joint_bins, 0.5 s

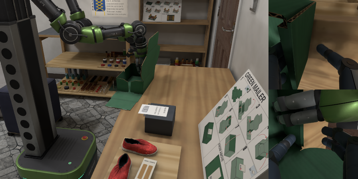R joints -24 29 67 1 -86 -63, 629 112 917, 15 70 -70, -5 71 70, 50, tips 0 -43 147, 12 24 147, -12 24 146. L joints -13 14 79 -30 -85 -76, 597 134 833, 22 -22 -95, 10 97 -20, 28, tips 0 15 146, 12 -29 146, -12 -31 147. Torso joints 694. Base. Camera 795 -1217 1378, -17 88 -44, 98 18 -1

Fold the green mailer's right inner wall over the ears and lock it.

159 89 187 139 86 125 65 128 153 128 128 128 128 128 128 128 126 134 156 135 105 98 62 128 128 128 128 133 128 128 133 128 129 128 128 128
